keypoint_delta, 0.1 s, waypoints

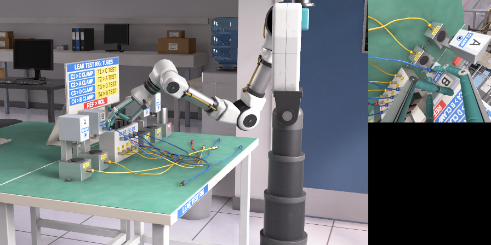R -268 393 2029, -70 70 14, -69 -71 14, 49, tips 0 53 154, 17 9 200, -17 10 200. Base. Camera 562, 0 18 98, 100 0 0

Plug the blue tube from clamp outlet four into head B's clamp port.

R491506486517507514516512530i500500500m500500500 B500500500
